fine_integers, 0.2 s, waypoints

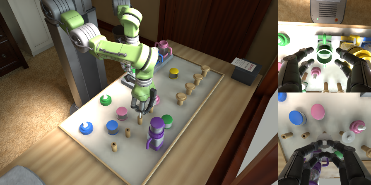R 573 -213 129, 0 0 -100, -1 100 0, 9, tips 19 -12 146, 18 13 146, -18 5 146, -18 -6 145. L 356 -21 121, 0 0 -100, -3 100 0, 59, tips 18 37 147, 18 -37 147, -18 -37 147, -18 37 147. Base. Camera 883 -626 760, -43 54 -72, 78 62 0
57269,-21289,12931,-146,31403,7,872,1860,-1197,14636,1842,1275,14620,-1842,538,14568,-1842,-587,14542,35645,-2084,12089,-464,31394,-25,5885,1839,3750,14660,1842,-3735,14685,-1842,-3732,14662,-1842,3747,14665,0,0,0

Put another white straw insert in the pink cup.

57231,-21319,15039,-120,31448,-1,0,1851,-312,14264,1842,-93,14051,-1842,-559,14026,-1842,512,14004,35666,-1554,14835,-479,31395,-23,5914,1839,3788,14663,1842,-3802,14687,-1842,-3803,14666,-1842,3754,14669,5,-2,0
